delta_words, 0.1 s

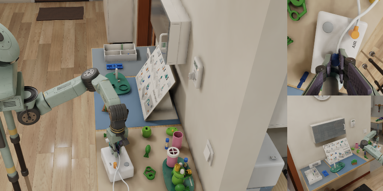R -80 1219 1128, -3 100 4, -84 0 -54, 13. Base. Camera 1333, 2 62 79, 100 -4 0

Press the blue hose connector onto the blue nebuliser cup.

R down 7 away 6 tipright 1 close 13 B500500500
